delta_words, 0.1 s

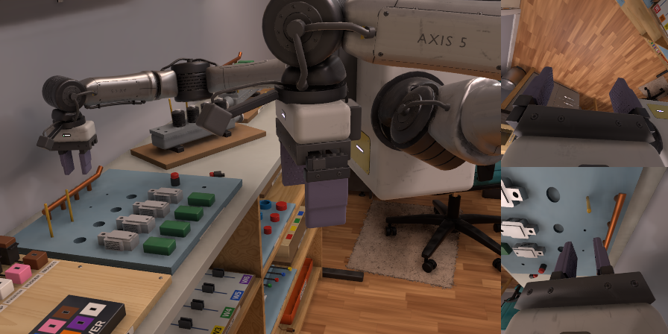R -420 441 1158, 0 100 0, -100 0 5, 30. L 52 237 518, 0 100 0, -16 0 99, 94. Base. Camera 1476, -2 37 93, 100 5 0

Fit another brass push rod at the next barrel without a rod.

R left 12 down 4 near 32 tipaway 0 L right 0 tipaway 0 B500500500
